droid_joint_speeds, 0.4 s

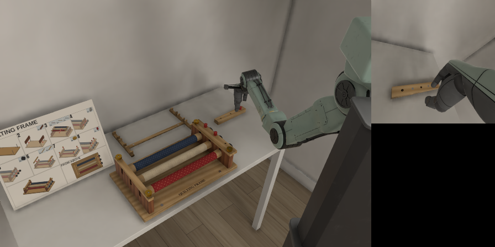R joints -19 29 71 -11 -66 20, 745 205 920, -1 0 -100, 100 1 -1, 16, tips 20 32 149, 20 81 150, 8 52 89, -13 49 80. Torso joints 744. Base. Camera -599 397 1871, 77 4 -63, 8 -100 4

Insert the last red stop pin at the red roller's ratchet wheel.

[0.18, 0.43, -0.89, 0.07, 0.49, -0.10, 0.86, 0.000, 0.000, 0.000, 0.000, 0.000, 0.000, 0.000, 0.000, 0.000, 0.000, 0.000, 0.000, 0.000, 0.000, 0.000, 0.000]
